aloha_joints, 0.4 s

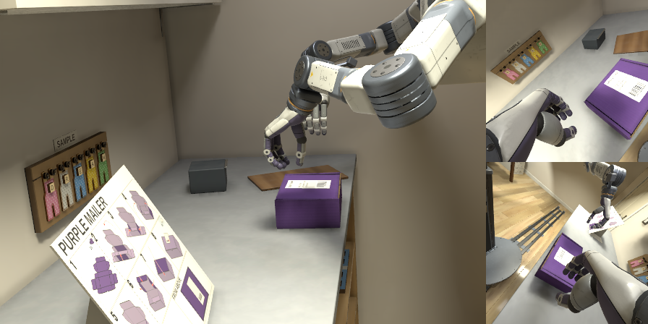R joints 43 67 -59 118 97 -61 -50, 394 -203 993, -1 0 -100, 1 100 0, 36, tips 15 21 124, 21 73 126, 4 72 126, -13 73 122, -27 75 109. L joints 44 59 -64 128 45 -65 52, 437 161 991, -13 -10 -99, -94 32 9, 20, tips 15 -29 125, 21 -64 126, 4 -64 126, -12 -65 122, -28 -66 109. Torso joints 816. Base. Camera 248 1558 1335, 21 -95 -23, -98 -19 -8
[0.774, 1.029, -1.111, 2.241, 0.788, -1.138, 0.899, 0.21, 0.015, -0.029, 0.125, 0.021, -0.064, 0.126, 0.004, -0.064, 0.126, -0.012, -0.065, 0.122, -0.028, -0.066, 0.109, 0.754, 1.162, -1.032, 2.065, 1.688, -1.061, -0.866, 0.38, 0.015, 0.021, 0.124, 0.021, 0.073, 0.126, 0.004, 0.072, 0.126, -0.013, 0.073, 0.122, -0.027, 0.075, 0.109, 0.816, 0.000, 0.000, 0.000]

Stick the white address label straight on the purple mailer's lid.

done
